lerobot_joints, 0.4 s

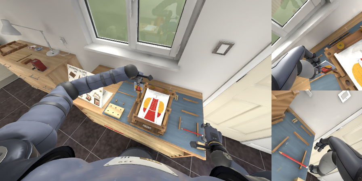R joints -53 48 3 128 -32 -47 77, 316 -412 929, 26 -26 -93, 91 -24 33, 50, tips 15 14 124, 24 79 125, 6 79 125, -10 40 66, -22 39 60. L joints 63 26 -74 98 37 -75 55, 578 31 1059, 0 1 -100, -97 25 0, 1, tips 15 -37 124, 24 -52 126, 6 -53 126, -10 -43 56, -22 -42 51. Torso joints 855. Base. Head 6 52. Camera 125 8 1559, 61 6 -79, 11 -99 0
{"right_j1.pos": -52.7, "right_j2.pos": 47.6, "right_j3.pos": 3.5, "right_j4.pos": 127.8, "right_j5.pos": -31.7, "right_j6.pos": -46.9, "right_j7.pos": 76.6, "right_grip.pos": 52, "right_thumb_x.pos": 15.3, "right_thumb_y.pos": 13.8, "right_thumb_z.pos": 124.2, "right_index_x.pos": 24.3, "right_index_y.pos": 78.9, "right_index_z.pos": 125.1, "right_middle_x.pos": 6.4, "right_middle_y.pos": 79.2, "right_middle_z.pos": 125.4, "right_ring_x.pos": -9.7, "right_ring_y.pos": 40.1, "right_ring_z.pos": 65.9, "right_little_x.pos": -21.5, "right_little_y.pos": 38.8, "right_little_z.pos": 59.7, "left_j1.pos": 63.4, "left_j2.pos": 25.5, "left_j3.pos": -73.6, "left_j4.pos": 98.3, "left_j5.pos": 36.7, "left_j6.pos": -75.2, "left_j7.pos": 55.1, "left_grip.pos": 1, "left_thumb_x.pos": 14.7, "left_thumb_y.pos": -36.6, "left_thumb_z.pos": 124.3, "left_index_x.pos": 24.2, "left_index_y.pos": -52.3, "left_index_z.pos": 125.8, "left_middle_x.pos": 5.6, "left_middle_y.pos": -53.0, "left_middle_z.pos": 125.5, "left_ring_x.pos": -10.0, "left_ring_y.pos": -43.0, "left_ring_z.pos": 55.8, "left_little_x.pos": -22.0, "left_little_y.pos": -42.0, "left_little_z.pos": 50.7, "t1.pos": 854.8, "forward.pos": 0.0, "left.pos": 0.0, "turn_left.pos": 0.0, "pan.pos": 6.0, "tilt.pos": 52.1}

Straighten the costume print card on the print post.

{"right_j1.pos": -52.7, "right_j2.pos": 47.6, "right_j3.pos": 3.5, "right_j4.pos": 127.8, "right_j5.pos": -31.7, "right_j6.pos": -46.9, "right_j7.pos": 76.6, "right_grip.pos": 52, "right_thumb_x.pos": 15.4, "right_thumb_y.pos": 13.9, "right_thumb_z.pos": 124.2, "right_index_x.pos": 24.3, "right_index_y.pos": 79.0, "right_index_z.pos": 125.0, "right_middle_x.pos": 6.5, "right_middle_y.pos": 79.4, "right_middle_z.pos": 125.5, "right_ring_x.pos": -9.8, "right_ring_y.pos": 40.4, "right_ring_z.pos": 65.7, "right_little_x.pos": -21.3, "right_little_y.pos": 38.8, "right_little_z.pos": 59.8, "left_j1.pos": 63.4, "left_j2.pos": 25.5, "left_j3.pos": -73.6, "left_j4.pos": 98.2, "left_j5.pos": 36.7, "left_j6.pos": -75.2, "left_j7.pos": 55.1, "left_grip.pos": 30, "left_thumb_x.pos": 14.7, "left_thumb_y.pos": -20.5, "left_thumb_z.pos": 124.1, "left_index_x.pos": 24.1, "left_index_y.pos": -70.7, "left_index_z.pos": 125.6, "left_middle_x.pos": 5.6, "left_middle_y.pos": -71.4, "left_middle_z.pos": 125.4, "left_ring_x.pos": -10.0, "left_ring_y.pos": -40.0, "left_ring_z.pos": 58.8, "left_little_x.pos": -21.0, "left_little_y.pos": -39.0, "left_little_z.pos": 53.7, "t1.pos": 854.8, "forward.pos": 0.0, "left.pos": -0.1, "turn_left.pos": 0.0, "pan.pos": 6.0, "tilt.pos": 52.1}
